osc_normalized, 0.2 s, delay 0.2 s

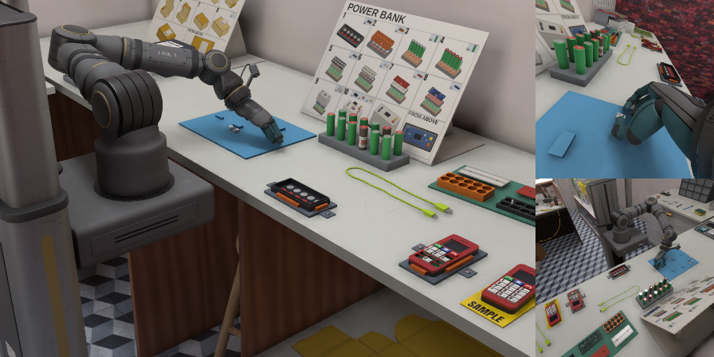R 456 64 10, 48 -10 -87, -20 -98 0, 7, tips 15 25 91, 15 54 92, 6 36 62. Base. Camera -500 -1088 640, 57 70 -44, 78 -63 0

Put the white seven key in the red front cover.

[0.000, 0.000, 0.000, 0.000, 0.000, 0.000, 1.00, -0.003, 0.019, 0.000, 0.000, -0.016, 0.000, 0.000, 0.000, 0.000, 0.000, 0.000, 0.000]
